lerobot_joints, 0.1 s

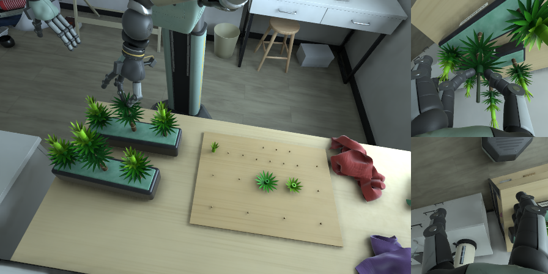R joints 154 62 -133 135 -83 30 64, 372 -319 252, 0 0 -100, 0 100 0, 126, tips 0 -75 145, 23 74 147, 0 74 147, -23 74 147. L joints 126 27 -111 117 -62 6 66, 536 57 244, 36 -15 -92, 42 91 1, 15, tips 0 17 145, 23 -88 140, 0 -15 147, -23 -88 140. Torso joints 695. Base. Camera 941 411 805, -54 -11 -84, -31 95 8
{"right_j1.pos": 154.1, "right_j2.pos": 62.0, "right_j3.pos": -133.2, "right_j4.pos": 134.7, "right_j5.pos": -83.3, "right_j6.pos": 29.5, "right_j7.pos": 63.6, "right_grip.pos": 100, "right_thumb_x.pos": 0.0, "right_thumb_y.pos": -75.3, "right_thumb_z.pos": 145.1, "right_index_x.pos": 23.0, "right_index_y.pos": 73.7, "right_index_z.pos": 146.7, "right_middle_x.pos": 0.0, "right_middle_y.pos": 73.7, "right_middle_z.pos": 146.7, "right_ring_x.pos": -23.0, "right_ring_y.pos": 73.7, "right_ring_z.pos": 146.7, "left_j1.pos": 126.3, "left_j2.pos": 27.4, "left_j3.pos": -111.4, "left_j4.pos": 116.9, "left_j5.pos": -62.4, "left_j6.pos": 5.7, "left_j7.pos": 65.7, "left_grip.pos": 12, "left_thumb_x.pos": 0.0, "left_thumb_y.pos": 17.3, "left_thumb_z.pos": 144.7, "left_index_x.pos": 23.0, "left_index_y.pos": -87.7, "left_index_z.pos": 139.8, "left_middle_x.pos": 0.0, "left_middle_y.pos": -15.5, "left_middle_z.pos": 147.3, "left_ring_x.pos": -23.0, "left_ring_y.pos": -87.6, "left_ring_z.pos": 139.9, "t1.pos": 695.4, "forward.pos": 0.0, "left.pos": 0.0, "turn_left.pos": 0.0}

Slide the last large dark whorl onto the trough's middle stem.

{"right_j1.pos": 154.1, "right_j2.pos": 62.0, "right_j3.pos": -133.2, "right_j4.pos": 134.8, "right_j5.pos": -83.3, "right_j6.pos": 29.5, "right_j7.pos": 63.7, "right_grip.pos": 100, "right_thumb_x.pos": 0.0, "right_thumb_y.pos": -75.3, "right_thumb_z.pos": 145.1, "right_index_x.pos": 23.0, "right_index_y.pos": 73.6, "right_index_z.pos": 146.8, "right_middle_x.pos": 0.0, "right_middle_y.pos": 73.6, "right_middle_z.pos": 146.8, "right_ring_x.pos": -23.0, "right_ring_y.pos": 73.6, "right_ring_z.pos": 146.8, "left_j1.pos": 128.0, "left_j2.pos": 29.4, "left_j3.pos": -110.3, "left_j4.pos": 120.1, "left_j5.pos": -63.6, "left_j6.pos": 6.8, "left_j7.pos": 67.1, "left_grip.pos": 17, "left_thumb_x.pos": 0.0, "left_thumb_y.pos": 19.3, "left_thumb_z.pos": 144.2, "left_index_x.pos": 23.0, "left_index_y.pos": -90.3, "left_index_z.pos": 138.2, "left_middle_x.pos": 0.0, "left_middle_y.pos": -18.8, "left_middle_z.pos": 146.7, "left_ring_x.pos": -23.0, "left_ring_y.pos": -90.1, "left_ring_z.pos": 138.4, "t1.pos": 695.4, "forward.pos": -0.1, "left.pos": -0.1, "turn_left.pos": 0.0}
